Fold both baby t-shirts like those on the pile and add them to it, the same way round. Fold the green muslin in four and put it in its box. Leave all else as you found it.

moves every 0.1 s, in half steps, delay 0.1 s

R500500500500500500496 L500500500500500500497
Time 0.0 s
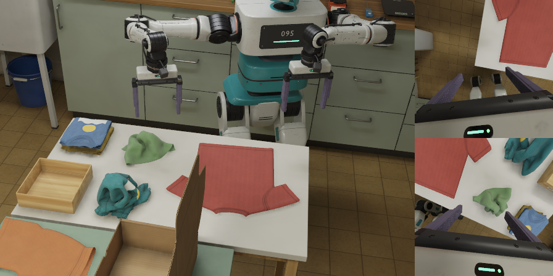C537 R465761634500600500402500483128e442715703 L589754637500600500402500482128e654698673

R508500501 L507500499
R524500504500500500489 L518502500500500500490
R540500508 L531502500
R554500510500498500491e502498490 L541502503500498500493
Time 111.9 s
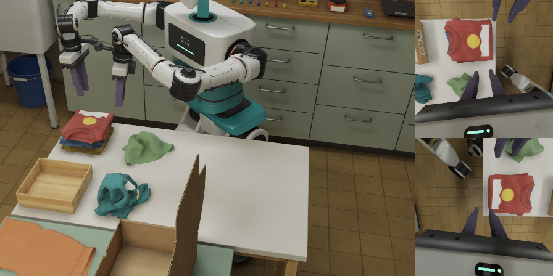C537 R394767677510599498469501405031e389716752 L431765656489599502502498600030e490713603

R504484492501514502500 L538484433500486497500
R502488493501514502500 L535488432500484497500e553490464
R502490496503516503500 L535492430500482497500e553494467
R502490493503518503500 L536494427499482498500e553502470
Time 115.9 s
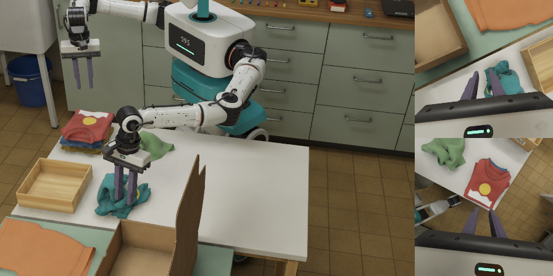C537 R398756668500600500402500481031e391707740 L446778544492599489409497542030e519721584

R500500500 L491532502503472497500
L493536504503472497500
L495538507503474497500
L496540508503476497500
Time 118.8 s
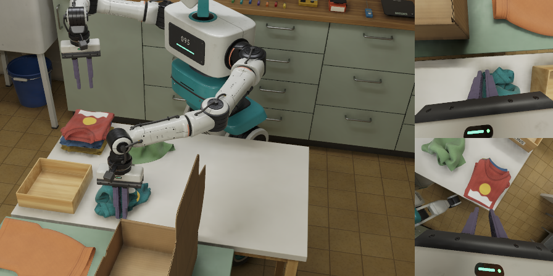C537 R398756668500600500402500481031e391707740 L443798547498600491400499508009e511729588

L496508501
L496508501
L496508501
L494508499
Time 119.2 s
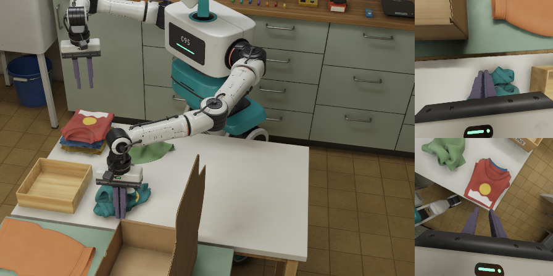C537 R398756668500600500402500481031e391707740 L442798547498600491400499508005e510729588

L493508501
hold
hold
hold
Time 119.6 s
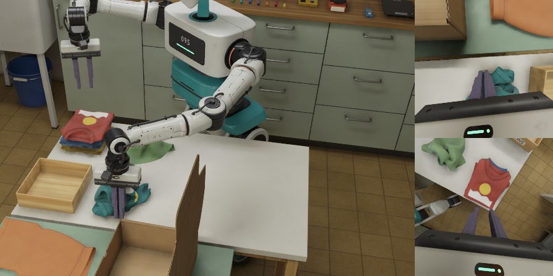C537 R398756668500600500402500481031e391707740 L441798547498600491400499508005e509729589

hold
L500506500
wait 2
L510494500498500501500
L522484498498500504500
L530468496496500508500
L536454496495500509500
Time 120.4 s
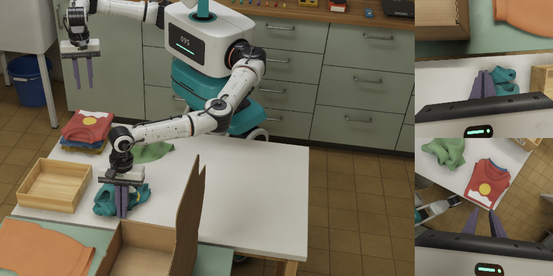C537 R398756668500600500402500481031e391707740 L444795547496599490400497508004e513729587

L539444497496502511500
L538440500496504511500
L538436502496504511500
L536436506496504511500
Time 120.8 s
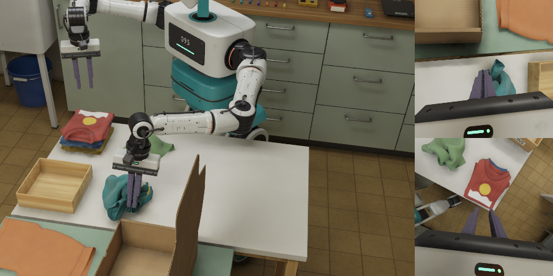C537 R398756668500600500402500481031e391707740 L453783547487598486401489510004e530726581

L534436510496506511500
L534434513496506511500e560478497
L534432516496506511500e555476501
L534432516496506511500
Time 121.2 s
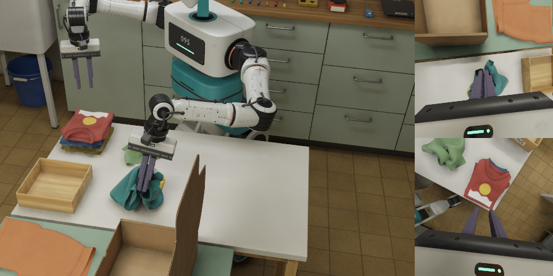C537 R398756668500600500402500481031e391706740 L460768549478596483403480515004e544722580

L534436516498504510500
L534434516496504511500
L534436516495506512500
L535436518493506511500
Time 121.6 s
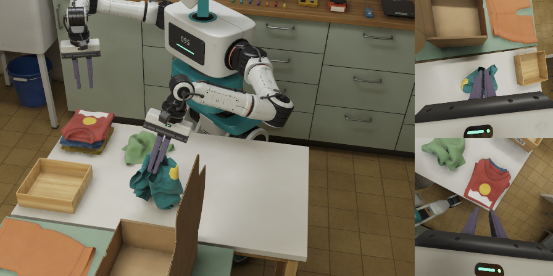C537 R398756668500600500402500481031e391707740 L468754552469593480406472519004e556719581

L535438520493506511500
L535438520495506512500
L535438520495506512500
L535438523495508512500
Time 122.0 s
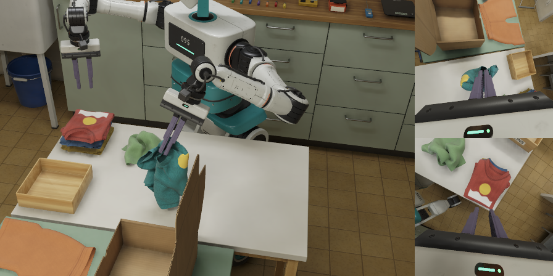C537 R398756668500600500402500481031e391707740 L476740556459588477410465525004e567717583

L535438523495508512500
L536438525493506511500
L536436525492506512500
L535438523493506514500
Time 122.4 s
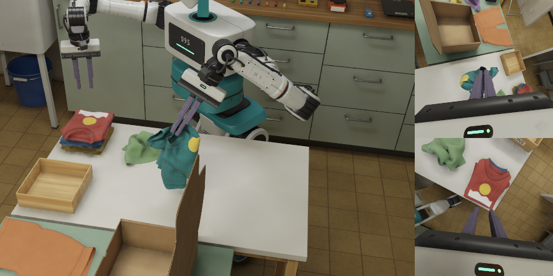C537 R398756668500600500402500481031e391707740 L484726562450583475415458532004e575716586

L535438523495506512500
L533436525495506512500
L533436525491506515500
L536436525490506516500
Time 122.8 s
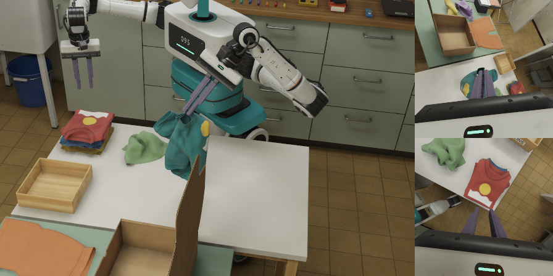C537 R398756668500600500402500481031e391707740 L491712567441576473421452538004e582715590

L536436525490506516500
L533436525490506516495
L533436525490506513500
L533436525490506513500
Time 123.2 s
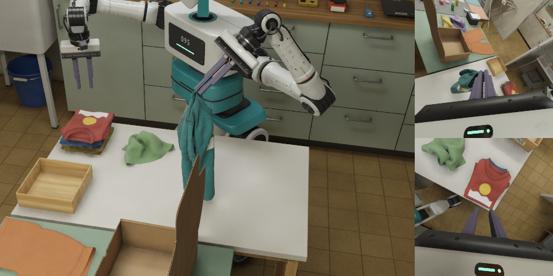C537 R398756668500600500402500481031e391707740 L499698572431565470429446545004e588716593

L530440524491506515500
L528444521491504515500
L522454518492504512500
L516468513494504508500
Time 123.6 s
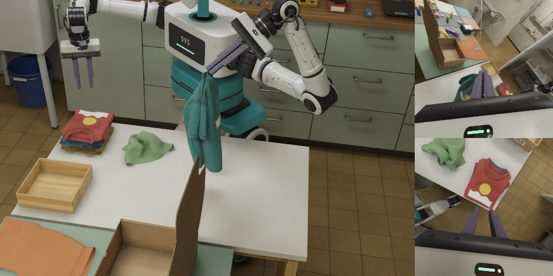C537 R398756668500600500402500481031e391707740 L506685577423556469437442552003e590715595

L508484506498502504500
hold
hold
hold
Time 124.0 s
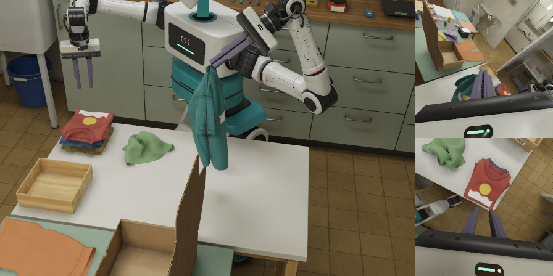C537 R398756668500600500402500481031e391707740 L507682578421553469439441553003e590715595

hold
hold
hold
hold
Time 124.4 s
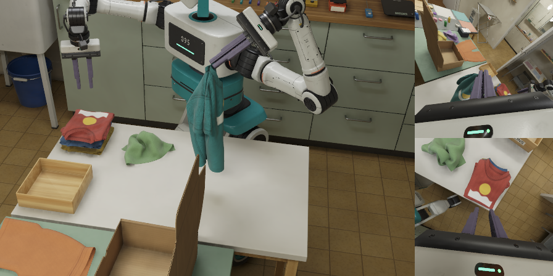C537 R398756668500600500402500481031e391707740 L507682578421553469439441553003e590715595

hold
hold
hold
hold
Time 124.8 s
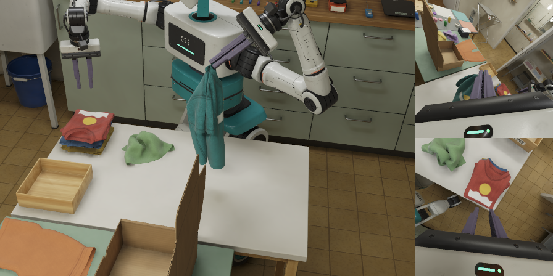C537 R398756668500600500402500481031e391707740 L507682578421553469439441553003e590715595

hold
hold
hold
hold
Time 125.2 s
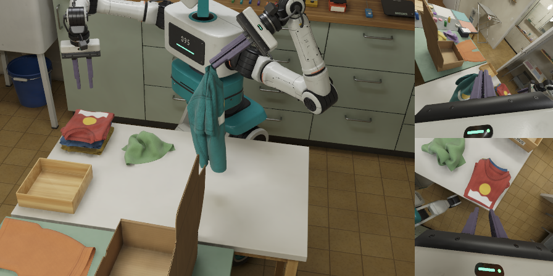C537 R398756668500600500402500481031e391707740 L507682578421553469439441553003e590715595

hold
hold
hold
hold
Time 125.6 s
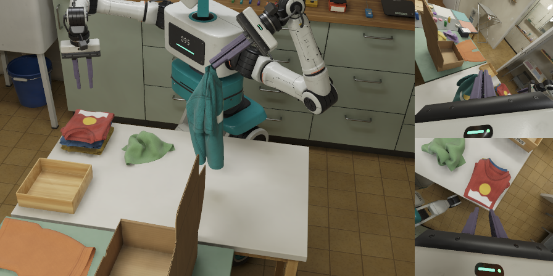C537 R398756668500600500402500481031e391707740 L507682578421553469439441553003e590715595

hold
hold
hold
hold
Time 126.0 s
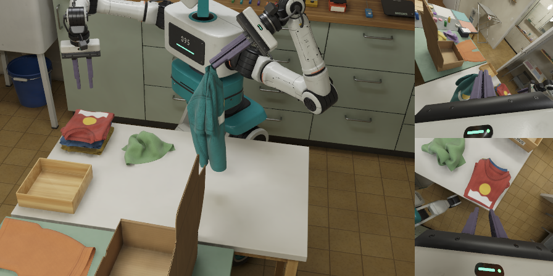C537 R398756668500600500402500481031e391707740 L507682578421553469439441553003e590715595

hold
hold
L497498500 B500500501
R500500497 B500500502
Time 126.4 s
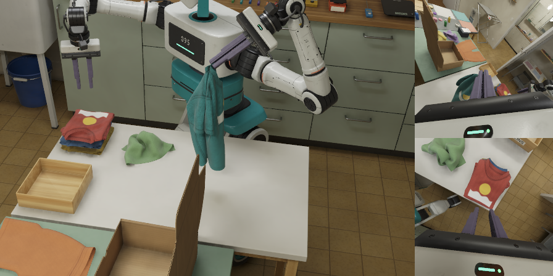C537 R398756668500600500402500481031e391707740 L507682578421553469439441553003e590715595

L497500500 B500500503
R502500496 L497500500498502501500 B500500504
L496500501 B500500505
R502500496 L493500501500502500500 B500500506
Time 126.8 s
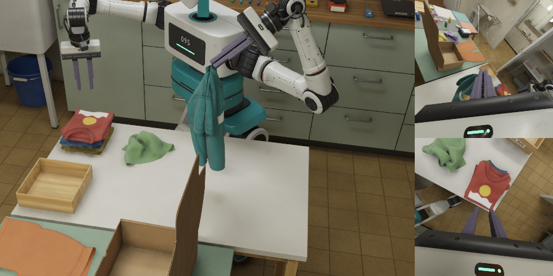C537 R399756666500600500402500480031e391707738 L508682578421553468439441553003e591715595

R502500496500498500500 L490500500 B500500507
L487500500500502500500 B500500508
R500500497 L487500500501504502500 B500500509
R502500496 L486500501501504502500 B500500510
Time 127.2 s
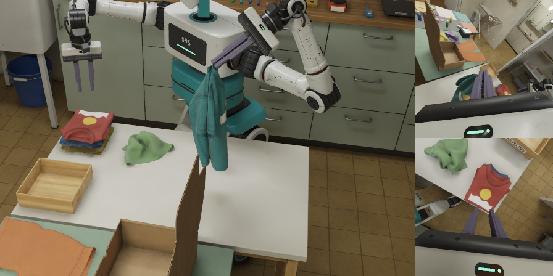C537 R400756662500600500403500477031e391707735 L509682578422553467438441553003e592715596

L486500501500504500500 B500500511
R503500497 L483500501500504500500 B500500511
R502500496500498500500 L480498501500504500500e496496498 B500500512
R502500496 L477500501500506500500 B500500514
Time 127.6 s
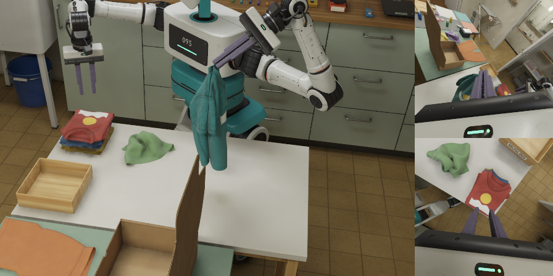C537 R402756658500600500404500474031e390707730 L510682578422553468438441552003e594714598

R502500496 L477498501498506501500 B500500515
L476500502498506501500 B500500515
R502500499 L473500502500506500500 B500500515
R502500499 L470500501500506500500 B500500516
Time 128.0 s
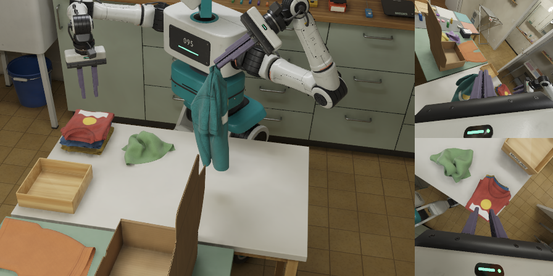C537 R405756652500600500405500469031e390706724 L510682578422553467438441552003e598713600

R502500496500498500500 L470500501500506500500 B500500518
R502500496 L470500501500506500500 B500500519
L469498500501508502500 B500500519
R502500499 L467498501500508503500 B500500519
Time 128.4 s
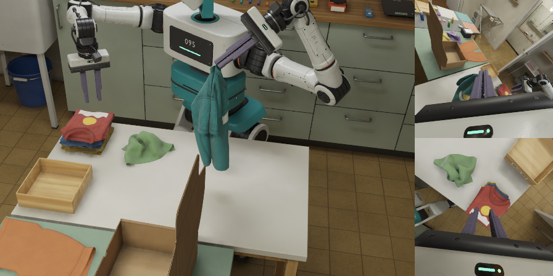C537 R409756645500600500407500463031e389706716 L511682578422553466437441552003e600711602

L466500502498508501500 B500500520
R500500497 L463500502500508500500 B500500521
R500500497 L462500500500508500500 B500500521
R502500499500498500500 L462500500500508500500 B500500521
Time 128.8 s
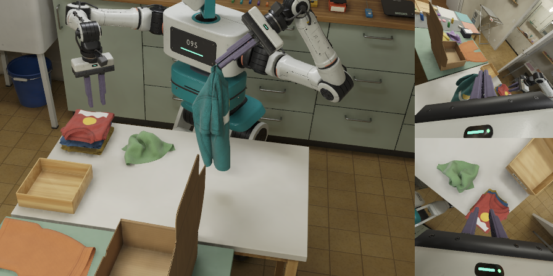C537 R414756639500600500410500457031e389706708 L511682578422553467438441551003e603710605

R502500499 L462500500500508500500 B500500522
R503500497 L460500502498508501500e484490490 B500500523
L460500502498508501500 B500500523
R502500499 L458498503501510502500 B500500524
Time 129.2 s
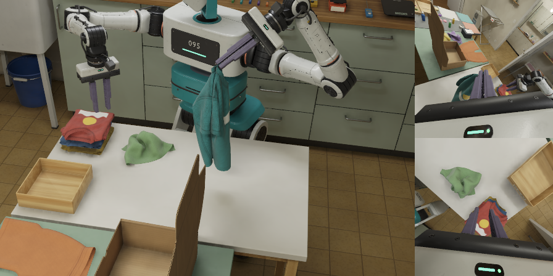C537 R419756631500600500413500450031e390706699 L512682578423553466437441551003e606709608

L457498501501510502500 B500500524
R502500499 L456500500500510500500 B500500524
L454500501500510500500 B500500524
L454500501498510501500 B500500524
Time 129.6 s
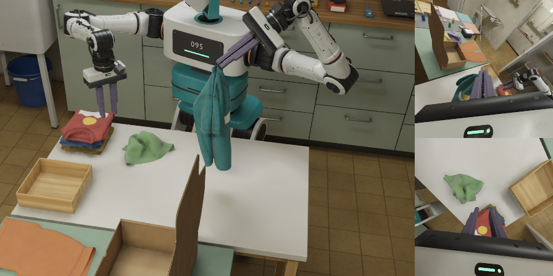C537 R426756624500600500417500444031e392706690 L512682578423553466437441551003e608707610

L454500501498510501500 B500500525
R502500499 L456500503500510500500 B500500525
L456500503500510500500 B500500525
L454498501498510501500 B500500525
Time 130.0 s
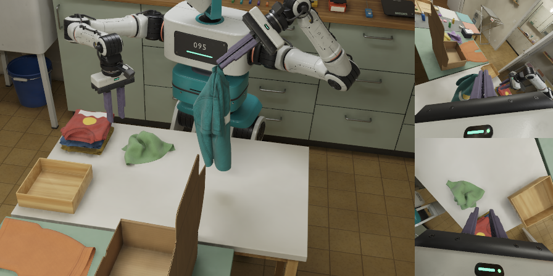C537 R433756618500600500422500438031e394706680 L512682578423553466437441551003e609706613

L453498500500510503500 B500500525
L453500500501510502500 B500500525
L453500502500510500500e472488484 B500500525
L453500502500510500500 B500500524
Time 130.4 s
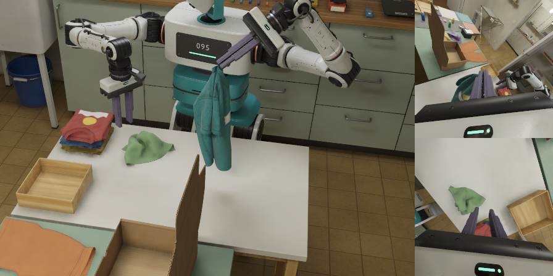C537 R440756612500600500427500432031e397706671 L512682578422553466437441551003e610704616

L454498501498510501500 B500500524
L454500501500510500500 B500500524
L454500501500510500500 B500500524
R498500501 L456500503498510501500 B500500524
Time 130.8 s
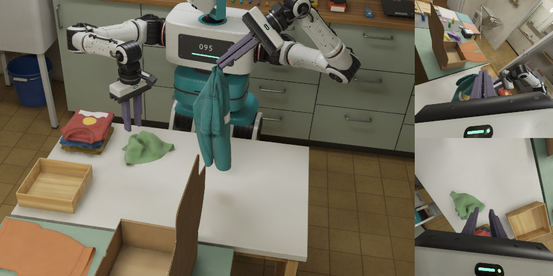C537 R448756606500600500432500427031e400706662 L512682578422553466437441551003e610702620

L457500501498510501500 B500500524
L457498501500510500500 B500500523
R498500501 L454500501501508502500 B500500523
L454500501500508500500 B500500522
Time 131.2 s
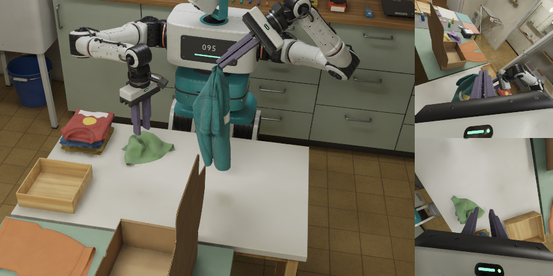C537 R455756602500600500437500422031e404706654 L512682578422553466438441551003e610702623

R498500501 L457500501500510500500 B500500522
R497500500 L458498503500510500500 B500500521
L460500502500508503500e478494489 B500500521
R498500501 L460500502498508501500e475490489 B500500520
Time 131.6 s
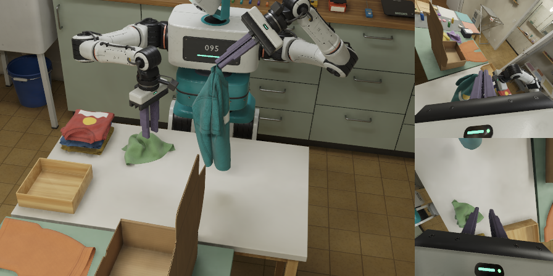C537 R462756598500600500443500418031e407706647 L511682578422553466438441551003e609700625

R498500501 L462498500500508500500e475494489 B500500519
L462500500500508500500 B500500518
R497500500502502499500 L463500502498508501500 B500500518
R498500501 L466500502498508501500 B500500518
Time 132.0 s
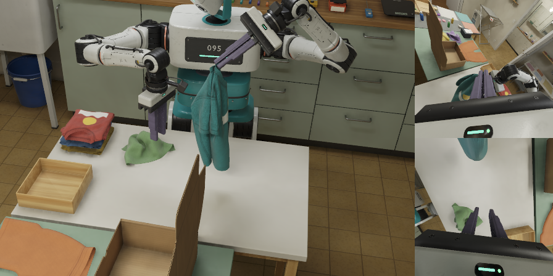C537 R469756595500600500448500415031e411706641 L510682578422553467438441552003e609699629

R498500501 L467498501501508502500 B500500517
R497500503 L467500501501508502500 B500500516
R496500501 L468500503500506500500 B500500515
R496500501 L470500501500506500500 B500500514
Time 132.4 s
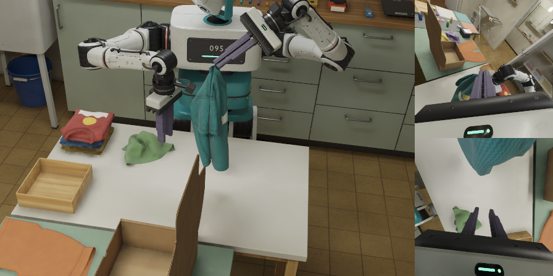C537 R474756594500600501451501413031e414707636 L510682578422553467438441552003e608699631

R496500501 L473500502500506500500 B500500513
R496500501500502500500 L474500500500506500500 B500500513
L474500500500506500500 B500500512
R498500501 L477498501500506500500 B500500511
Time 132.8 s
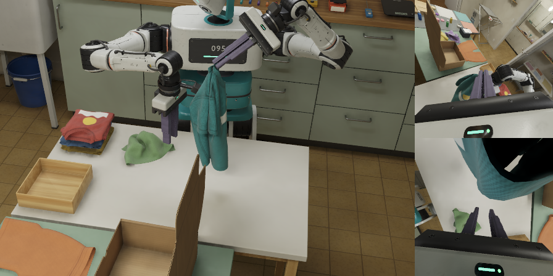C537 R478756592500600501454501411031e417707632 L509682578422553468438441552003e606698633

R496500501 L478498502 B500500510
R496500501 L478500502498504501500 B500500509
R496500501500502500500 L480500501498504501500 B500500507
R496500501 L483500498500504500500 B500500506
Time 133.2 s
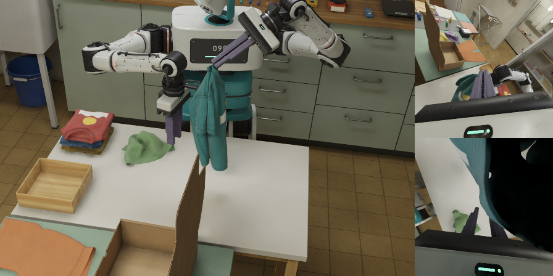C537 R481756591500600501457501410031e419707629 L508682578421553468439441553003e605697634

L484500500500504500500 B500500506
R498500501 L487500503 B500500505
R498500501 L491500502500502500500 B500500504
R496500501 L492500499 B500500503
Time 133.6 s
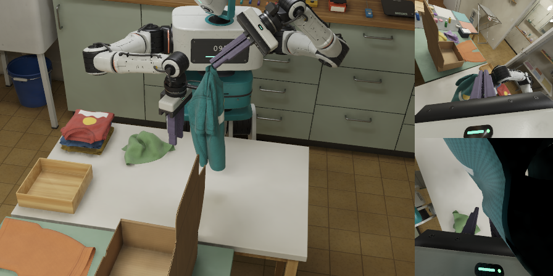C537 R482756591500600501457501409031e420707628 L508682578421553468439441553003e604697635

R496500501500502500500 L492500499500502500500 B500500502
R496500501 L493500501
R496500501 L496500501
R496500501 L497500500500502500500
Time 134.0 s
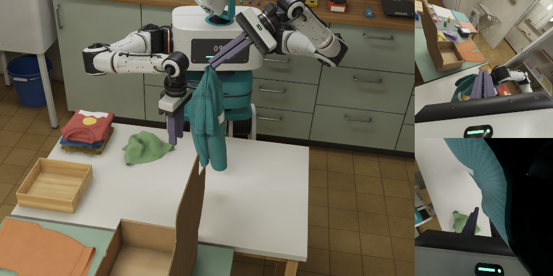C537 R482756591500600501457501410031e420707628 L507682578421553469439441553003e603697635

L496500501
hold
hold
hold
L500500500
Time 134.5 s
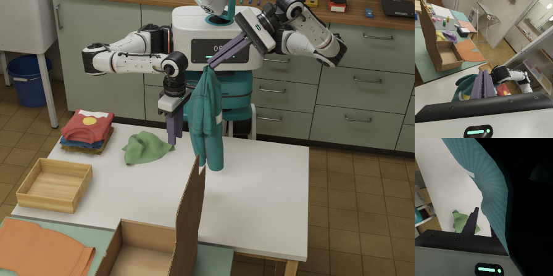C537 R482756591500600501457501410031e419707628 L506682578421553469439441554003e602697634

hold
hold
hold
hold
R495500504500502500500 L508504488500496497500
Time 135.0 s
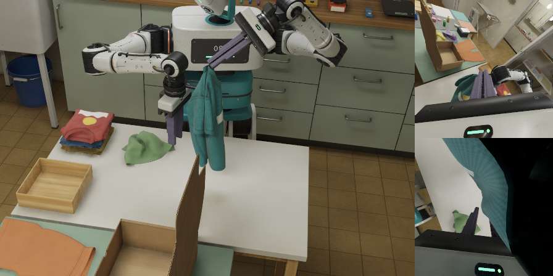C537 R482756591500600501457501410031e419707628 L506682578421553469439441554003e602697634

R491500508500506500500 L518508475501490494500
R486500509500510500500 L525514464499486493500
R482498512498512501500 L530520455499482493500
R480498516498514501500 L532528448500478490500
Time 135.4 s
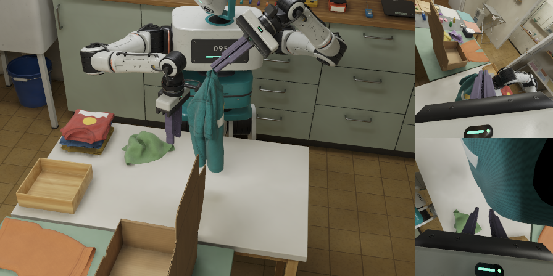C537 R480756592500600501453501412031e417707629 L509684574425556464434444550003e602696635

R478500518500516500500 L531532446500476487500
R476500517500520500500 L527536447500476487500
R475502520500522500500 L524540447497478487500
R474504522500524500500 L521546447497482487500
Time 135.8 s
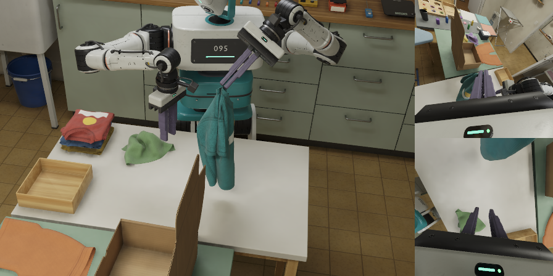C537 R475756596500600500443500418031e412708632 L516691562437562453422450538003e601695635

R472504523500526500500 L518550449499482486500e486498496
R475506523500528500500 L514554460497482484500e490498498
R481506524502526499500 L514552476496484485500
R486506524502524499500 L513554500501488489500
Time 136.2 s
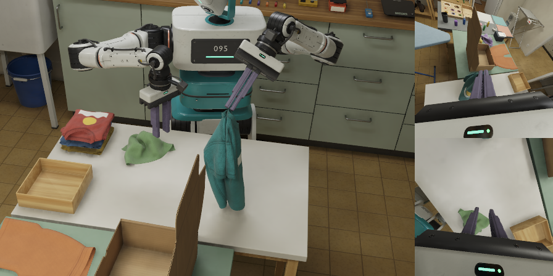C537 R469757601500600499428499431031e406709637 L520702551451567444413459527003e599695634

R489504525501522502500 L513556523505492491500
R492504525501522502500 L512556540505494491500
R497504521500522500500 L511554545505494491500
R498504517500520500500 L510552546506498492500
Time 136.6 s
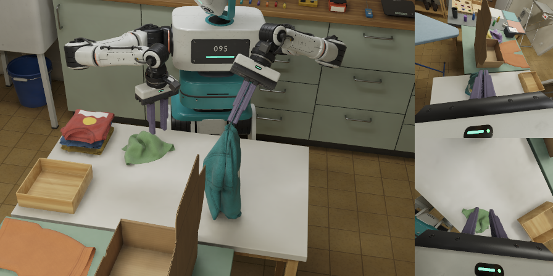C537 R467758607500600500417500445031e402709640 L522714555461571441408466520003e603699634

R501504514500516500500 L510552544508500494500e525508508
R503504513500514500500 L511550545508500494500
R502504512500514500500 L510548546508498494500
R502502512502516499500 L510550546508498494500
